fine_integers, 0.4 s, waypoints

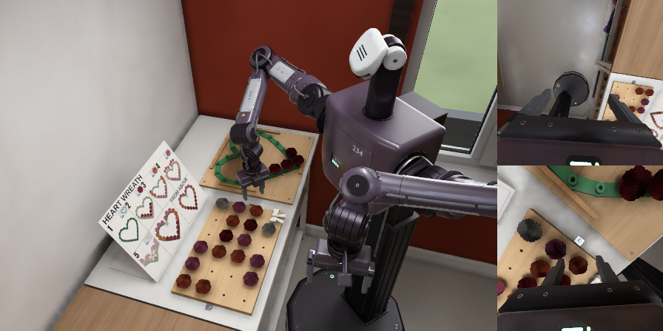R 252 -339 76, 0 0 -100, -100 5 0, 60. L 371 256 385, 0 0 -100, 72 -70 0, 110. Base. Camera 768 614 1213, -34 -65 -67, -87 50 -4
25211,-33905,7638,-21619,22770,21,5961,37122,25575,38498,28934,12202,-19,11000,0,0,0

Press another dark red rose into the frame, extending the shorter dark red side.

31538,-25439,6115,-21626,22772,17,5961,37098,25656,38474,28931,12203,-35,11000,-3,-3,0
